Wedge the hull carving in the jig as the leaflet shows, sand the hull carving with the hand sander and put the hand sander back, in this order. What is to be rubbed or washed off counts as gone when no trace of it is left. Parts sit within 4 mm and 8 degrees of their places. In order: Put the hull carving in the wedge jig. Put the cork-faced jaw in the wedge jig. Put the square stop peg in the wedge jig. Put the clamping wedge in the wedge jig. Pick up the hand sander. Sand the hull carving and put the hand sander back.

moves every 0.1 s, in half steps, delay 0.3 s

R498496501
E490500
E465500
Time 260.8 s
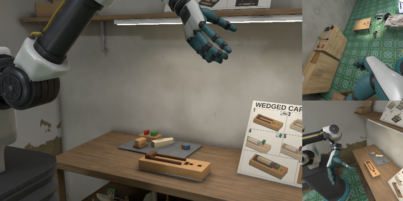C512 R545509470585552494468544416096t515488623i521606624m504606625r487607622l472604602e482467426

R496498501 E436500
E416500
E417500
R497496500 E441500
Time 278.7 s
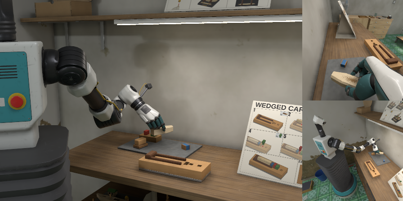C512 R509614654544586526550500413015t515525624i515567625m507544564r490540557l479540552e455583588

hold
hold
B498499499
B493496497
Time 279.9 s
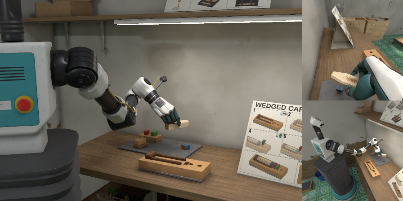C512 R530608632546586523545500410016t515525624i515567625m506545563r490542556l478541551e473582569

B460476479
B464478481
B469481484
B474484487
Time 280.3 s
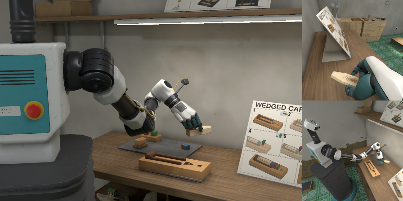C512 R551608607547586520539500408016t515525624i515567625m506545563r490542556l478541551e489582549

B481488490
R497496502 B489493494
hold
hold
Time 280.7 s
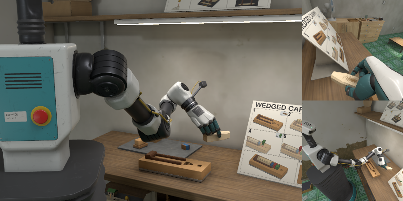C512 R564608590548586519535501406016t515525624i515567625m506545563r490542556l478541551e499582535

hold
hold
hold
hold
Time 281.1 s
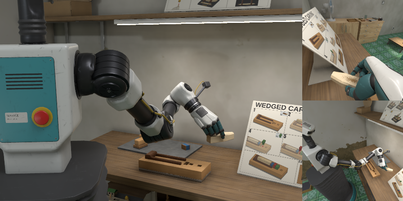C512 R564608590548586518535500406016t515525624i515567625m506545563r490542556l478541551e500582534

hold
hold
hold
R483492497502484499500
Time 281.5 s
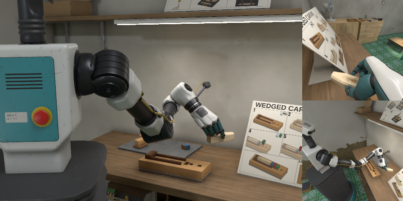C512 R565608589548586518535500406016t515525624i515567625m506545563r490542556l478541551e501582534

R468490495501470497500
R457490490500462500500
R457492490500460500500
R460496491501460502500
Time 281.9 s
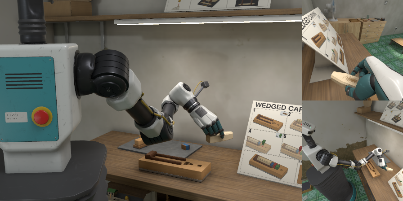C512 R562608590547585523543500410016t515525624i515567625m506545563r490542556l478541551e500586530

R463498491501460502500
R467498493502462503500
R469498494502462503500
R472498495502462503500
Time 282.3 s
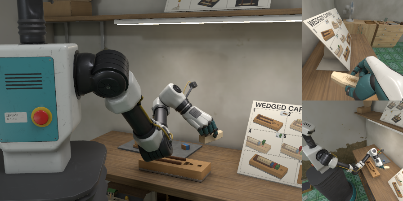C512 R554607589538586535566501425016t515525624i515567625m506545563r490542556l478541551e499595519

R471498493503460501500
R472498495503460501500
R472500495503460501500
R475498495503460501500
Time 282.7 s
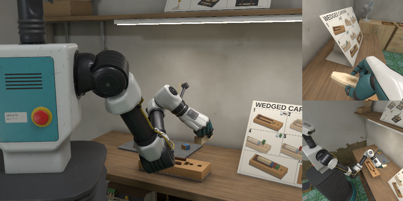C512 R548607588526586545584503445016t515525624i515567625m506545563r490542556l478541551e501600509

R474500493502460499500
R473498496502460499500
R473498496502462499500
R473498496502462499500
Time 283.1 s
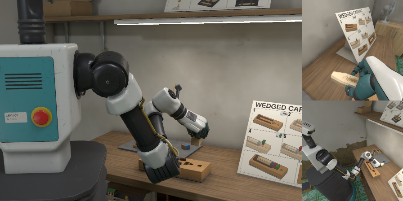C512 R543608588512585551595504470016t515525624i515567625m506545563r490542556l478541551e505602499

R472498497502460499500
R472498497501460497500
R472498497501460497500
R472500497499462498500
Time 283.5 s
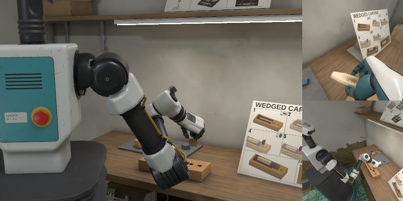C512 R537608587499584554600503497016t515525624i515567625m506545563r490542556l478541551e511601489

R472498497499460498500
R470498498499460498500
R470500498499460498500
R468502500499462498500
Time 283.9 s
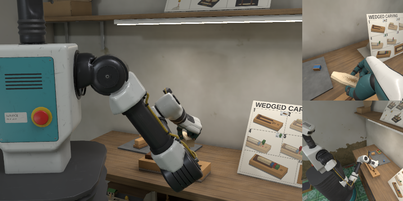C512 R531609587486585551597502524016t515525624i515567625m506545563r490542556l478541551e519597481

R468502500499462498500
R467502501499460498500
R467506501500460500500
R467510501498460501500
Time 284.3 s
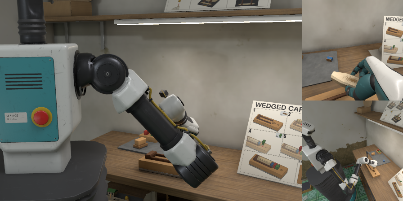C512 R525610587474586545587501549016t515525624i515567625m506545563r490542556l478541551e527590475

R468512500500460500500
R469516501500460500500
R471524500501462502500
R475532502501468502500
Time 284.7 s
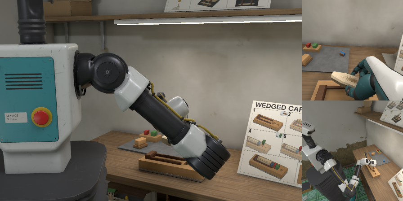C512 R518612586463586535570501571016t515525624i515567625m506545563r490542556l478541551e534583472

R481534501500476500500
R488524501500488500500
hold
hold
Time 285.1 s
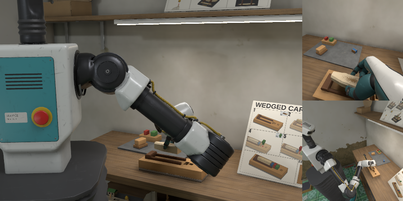C512 R514618586456586527553501585016t515525624i515567625m506545563r490542556l478541551e533583472

R500496500500500500500
hold
hold
R498508501
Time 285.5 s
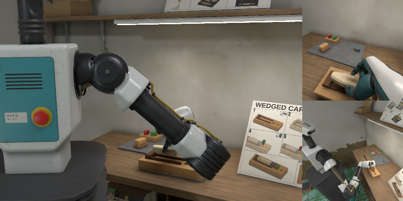C512 R513620586455586526551501586016t515525624i515567625m506545563r490542556l478541551e532584472

R498516501500498500500
R498522501
R498520501
R497516499
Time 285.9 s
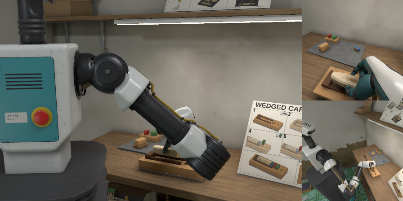C512 R513621586455586526551501586016t515525624i515567625m506545563r490542556l478541551e531586472

R496508501
R496504501
R497502502
hold
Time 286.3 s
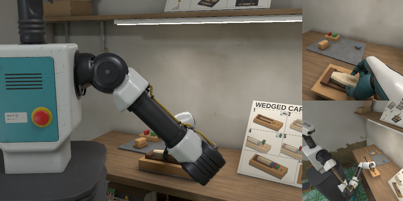C512 R513625586455585525550501586016t515525624i515567625m506545563r490542556l478541551e528589471

hold
hold
hold
hold
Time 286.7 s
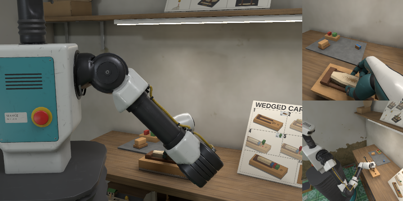C512 R513626586455586525550501586016t515525624i515567625m506545563r490542556l478541551e528589472

hold
R498498501
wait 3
Rt501505499i501493498
Rt500499500i500499500
Rt500498500i500502500
Rt500497500i500504500
hold
hold
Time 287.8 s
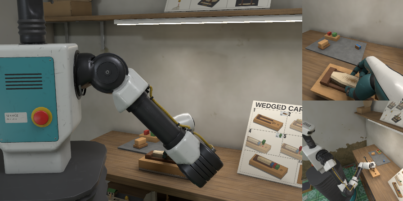C512 R513626587455585525551501586018t515523624i515568625m506545563r490542556l478541551e527590472

Ri500502500m500499505r500498503l501498502
R498494501t500492500i500510500m500499506r500498506l501498505
R498486501m500500507r500500505l501498505
R497476499t500493500m500500506r500500503
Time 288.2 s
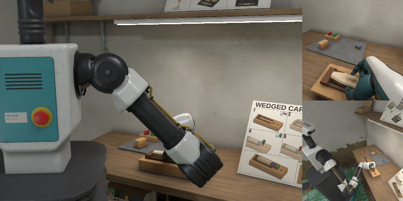C512 R513626586455586525551501586022t515521624i515571625m507544564r490542557l478541551e527590472

R497468499m500500505r500500502l500500502
R500462507503496493500t500496500i500503500r500500502l500500502
R502456521507490486500r500500502
R505460533513484477500r500500502l500500502
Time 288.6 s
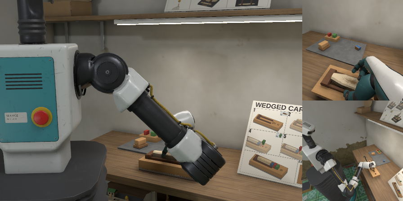C512 R513622586455586525551501586034t515513624i515580625m507544572r490540562l479539556e530587472

R507470539519482475500m500500501r500500502
R509484542524482474500r500500502
R509490542527484475500
R507494539525486473500
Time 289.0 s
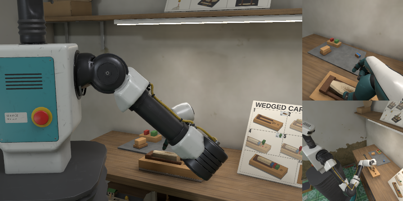C512 R515615592464589529542488590038t515510624i515583625m506544574r490540565l478539559e530587476

R507494539523486470500i500500501
R507496539519486468500
R507498539516486467500
R507498539513486465500
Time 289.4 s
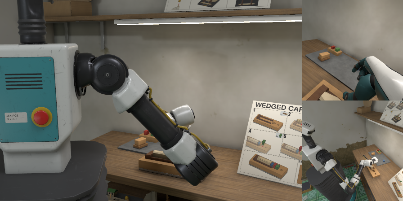C512 R517614601477589540527466590039t515510624i515583625m506544574r490540566l478539559e524593480

R507498539509488463500
R506496542506488462500
R506498542502488463500
R507498543497488463500
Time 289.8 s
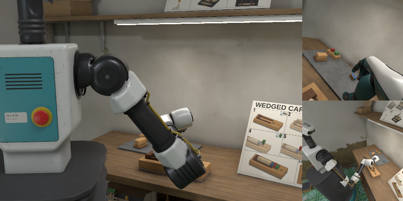C512 R520614609494588546509454588039t515510624i515583626m506544574r490540566l478539559e517598486

R509498545494488463500
R510498547490488463500
R509498545485486464500
R507500543484486465500
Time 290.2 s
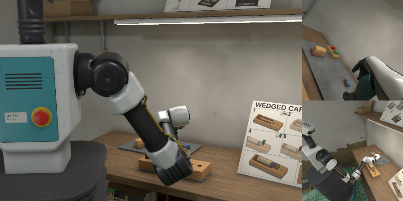C512 R523615618512588546490455589039t515510624i515583626m506544574r490540566l478539559e510600497

R509502542483484468500
R511506541483484468500
R510508539483482468500
R510514537486482468500
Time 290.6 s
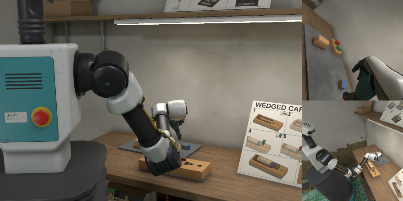C512 R525616627529588538472470591039t515510624i515583626m506544574r490540566l478539559e503598511

R512518535488480467500
R512528528489480469500
R510534522490480468500
R507530514493486476500
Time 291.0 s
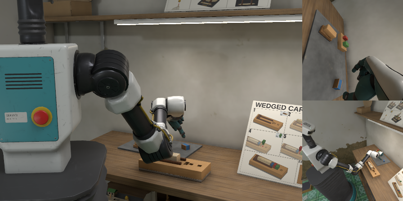C512 R529619634543584533456487589039t515510624i515583626m506544574r490540566l478539559e498593523

R502514506
R500500500499498496500
hold
hold
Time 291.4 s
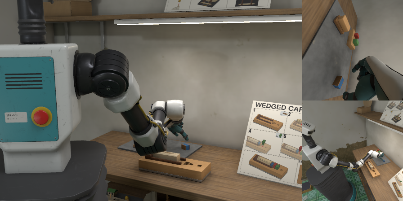C512 R531625638553578534446500584039t515510624i515583626m506544574r490540566l478539559e495590528

hold
hold
R499494498
R499494496
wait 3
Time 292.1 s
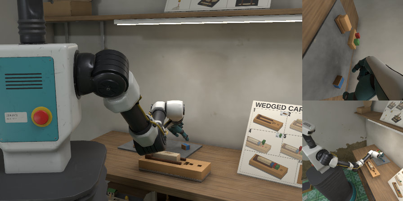C512 R531625638553578534446500584039t515510624i515583626m506544574r490540566l478539559e495590528

R508516504t500501501
R517536510t500506500i500496499m500500499r500500499
R518544512500502500500t500505500m499500500r500499500
R514534510t500501500i500499500r500499500
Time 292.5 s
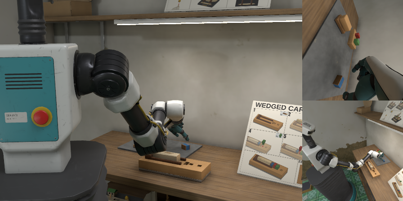C512 R531625638553578534446500584039t515510624i515583626m506544574r490540566l478539559e495590528

R509526506t500505500i500494500m500500499r500500499
R507516503502500499500t500504500i500496500m501500500r500501500
R503508501i500495500
Rt500504500i500497500m500500501r500500501
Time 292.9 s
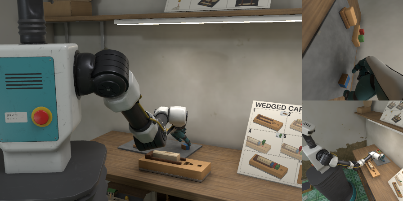C512 R535634640553578533446500584033t515514624i515580625m506544574r490540566l478539559e495587532

Rt500503500i500497500
Rt501508499i501492499m500500497r500500498l501501498
Rt500504500i500496500m499500500r500499500l501500500
Rt500503500i500497500m500500501r500500501
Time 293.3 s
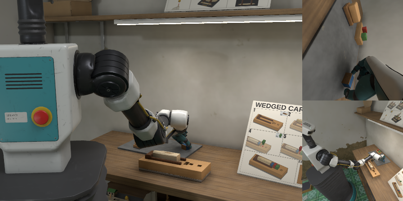C512 R536636641553578534446500584025t515519624i515574625m506543574r490540566l478539559e495586533

Rt499498501i499498501r500500501
Ri499496500l500500501
Ri500495500
Ri500494500
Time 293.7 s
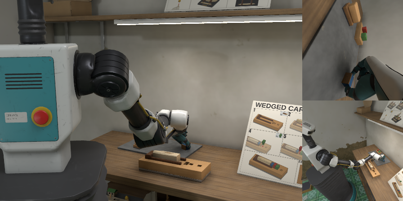C512 R536636641553578534446500584018t515524624i515570625m506543574r490540566l479539559e495586533

Rt500503500i500499500
Rt501509498i501495498m500500499r500500499l500500499
Rt501514497i501491497m500500497r500500497l500500497
R498494497t501515496i502487496l501500497
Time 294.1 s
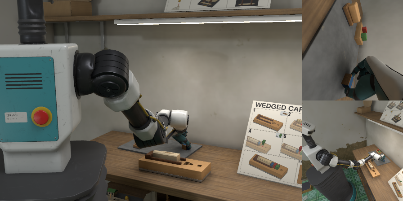C512 R536636641553578534446500584019t515521625i515566626m506543574r490540566l479539560e495586533

R499488498t501513497m500500497r500500497
R499480498m500500497r500500497l501501497
R499472498m500500497
R498466497m500500497r500500497l500500498
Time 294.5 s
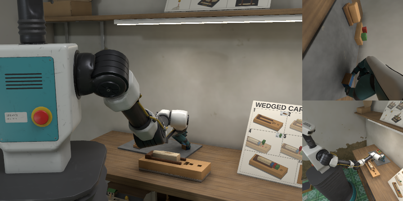C512 R536635641553578534446500584016t515524624i515566625m507544572r490540563l479539557e495586532

R498460497m500500497r500500497l500500498
R498460497
R501472497m500500497r500501498l500501498
hold
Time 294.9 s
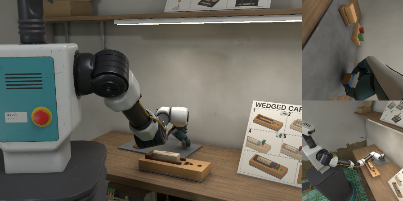C512 R536630641553578534446500584016t515524624i515566625m507544568r490540560l479540554e496586532

Rm500500497r500501498
R496496498
Rm500501498r499501499l500501499
R497482495500504500500
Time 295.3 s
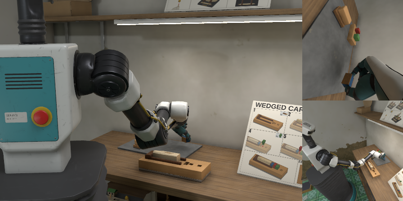C512 R536627641553578534446500584016t515524624i515566625m507544565r490541558l479540552e496586531

R498456489500508500500
R493438476500518500500r500502499
R491434455500528500500
R486448437498534501500
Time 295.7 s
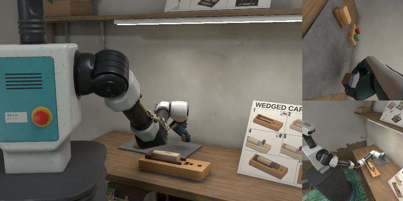C512 R536625641554578533448500585016t515524624i515566625m507545563r490541556l478541551e496587531

R487462427497538499500
R486480425497540499500
R487490427497540499500
R487494427497540499500
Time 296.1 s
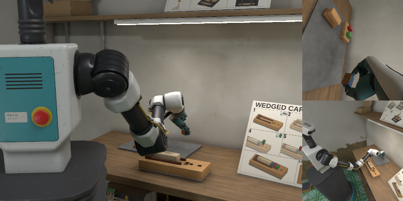C512 R534614631558578522465500594016t515524624i515566625m507545562r490543556l478542551e495594524

R488496428499538498500
R486498430500538500500
R486498430500540500500
R486496430500540500500
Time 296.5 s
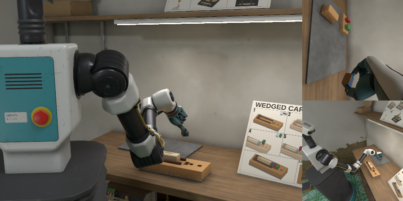C512 R532612616562578505491501600016t515524624i515566625m507545562r490543556l478542551e491600517

R488496428501540497500
R488498428501538497500
R487500424499538498500
R486504422499536498500
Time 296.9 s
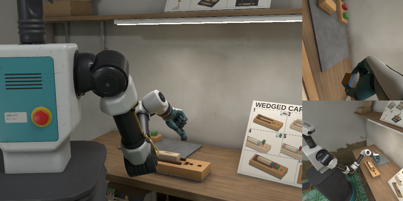C512 R530612602561578489517500599016t515524624i515566625m507545562r490543556l478542551e486604511

R490510427499532498500
R491520441499526498500
R493528457500516500500
R495526475500508500500
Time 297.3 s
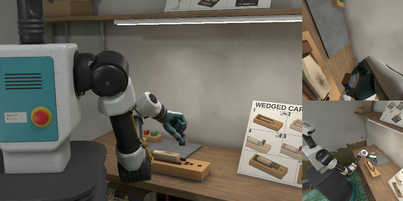C512 R528613586558578475541499591016t515524624i515566625m507545562r490543556l478542551e482607505

R497514488497504499500
hold
hold
hold
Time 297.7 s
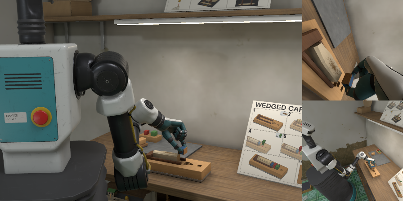C512 R527618579555578469550499587016t515524624i515566625m507545562r490543556l478542551e481609500

R497506499
R496516501
R496524501
R496524501
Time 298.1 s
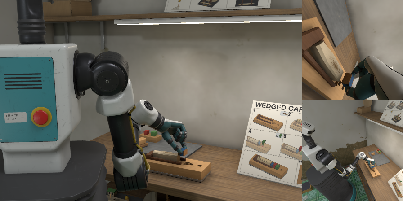C512 R527618579555577468551500586016t515524624i515566625m507545562r490543556l478542551e480609500

R496522501
R497518499
R497512499
R497508502
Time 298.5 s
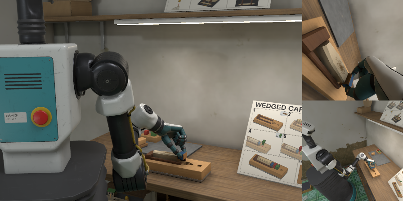C512 R526623579555577468551500586016t515524624i515566625m507545562r490543556l478542551e479609499

R494502502
R492500503
R493498500
R493498497
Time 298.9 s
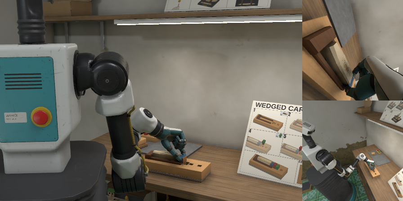C512 R526627579555577468551500586016t515524624i515566625m507545562r490543556l478542551e479609499

hold
hold
hold
R496496498t501506499i501493499
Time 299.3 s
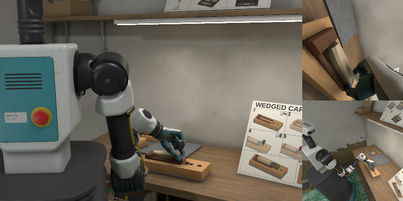C512 R525627579555577468551500586016t514524624i515566625m507545562r490543556l478542551e478610498

Rt501500500i500499500
R499496498t500498500i500502500
Rt500496500i500504500
Rt500495500i500504500
Rt500497500i500504500m500500501r500499501l500500501
Rm500499506r500498504l500500503
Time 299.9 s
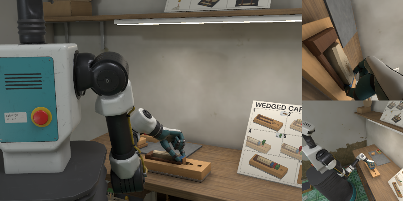C512 R525627579555577468551500586020t515522624i515569626m507545562r490543556l478542551e478610498

R499492498t500493500i500509500r500499503l500499503
R497486499m500500506r500499506l501498505
R497476499m500500506r500499505l500499503
R497468499r500500504l500500503
